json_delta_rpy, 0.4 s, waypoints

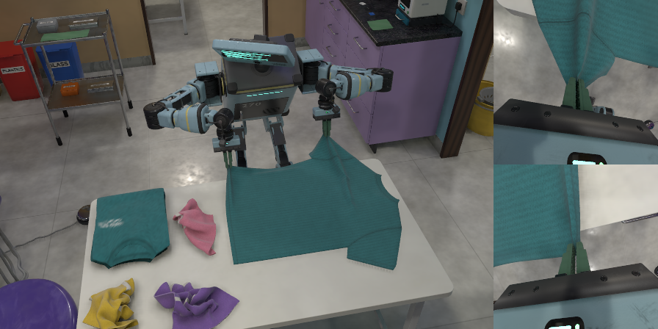R 518 -220 856, 28 0 -96, -2 -100 0, 5. L 428 233 879, 28 0 -96, -1 -100 0, 4. Base. Camera 2050 -341 2172, -75 10 -65, 17 98 -5

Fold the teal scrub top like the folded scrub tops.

{"right": {"position": {"x": -27.9, "y": 0.5, "z": 2.3}, "rotation": {"roll": -0.1, "pitch": 2.2, "yaw": 0.1}, "grip": 0.06}, "left": {"position": {"x": -25.7, "y": -0.2, "z": 4.9}, "rotation": {"roll": 0.1, "pitch": 2.6, "yaw": 0.2}, "grip": 0.00}, "base": {"forward": -0.2, "left": 0.0, "turn_left": 0.0}}
